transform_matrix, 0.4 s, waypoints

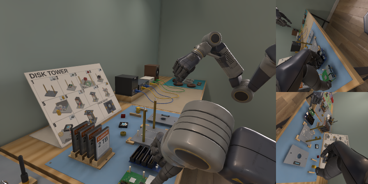R 479 -208 209, 44 -14 -89, 30 95 0, 21, tips 15 22 125, 15 72 125, 6 43 74, -10 40 66, -21 39 60. L 425 241 66, 46 0 -89, 0 100 0, 46, tips 15 -5 124, 15 -88 126, 6 -44 74, -10 -40 66, -21 -39 59. Base. Camera 339 552 362, 41 -87 -27, -90 -43 2
right matrix: -0.843 0.303 0.444 0.479 0.270 0.953 -0.137 -0.208 -0.465 0.004 -0.885 0.209; gripper: 0.021; thumb: 0.015 0.022 0.125; index: 0.015 0.072 0.125; middle: 0.006 0.043 0.074; ring: -0.010 0.040 0.066; little: -0.021 0.039 0.060
left matrix: -0.886 0.000 0.464 0.425 0.001 1.000 0.001 0.241 -0.464 0.002 -0.886 0.066; gripper: 0.046; thumb: 0.015 -0.005 0.124; index: 0.015 -0.088 0.126; middle: 0.006 -0.044 0.074; ring: -0.010 -0.040 0.066; little: -0.021 -0.039 0.059
base: 0.000 0.000 0.000

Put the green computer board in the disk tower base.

right matrix: -0.843 0.303 0.444 0.479 0.271 0.953 -0.137 -0.208 -0.465 0.004 -0.885 0.209; middle: 0.006 0.044 0.075; ring: -0.010 0.040 0.067
left matrix: -0.883 -0.008 0.469 0.445 -0.006 1.000 0.007 0.241 -0.469 0.003 -0.883 0.027; middle: 0.006 -0.044 0.075; ring: -0.010 -0.040 0.067; little: -0.021 -0.039 0.060
